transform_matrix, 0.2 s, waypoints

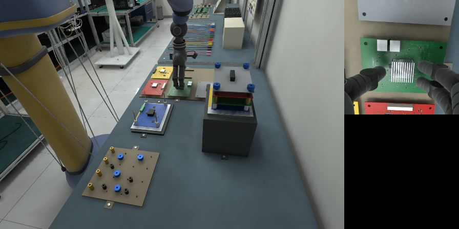R 669 -146 50, -1 -1 -100, -31 -95 1, 53, tips 0 -38 177, 15 37 178, -15 37 178. Base. Camera 570 -1029 538, 3 78 -62, 99 -10 -7
matrix: 0.951 -0.309 -0.009 0.669 -0.309 -0.951 -0.005 -0.146 -0.007 0.008 -1.000 0.050; gripper: 0.053; thumb: 0.000 -0.038 0.177; index: 0.015 0.037 0.178; middle: -0.015 0.037 0.178
base: 0.000 0.000 0.000

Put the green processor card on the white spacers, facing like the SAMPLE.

matrix: 0.951 -0.308 -0.006 0.668 -0.308 -0.951 -0.004 -0.145 -0.004 0.005 -1.000 0.040
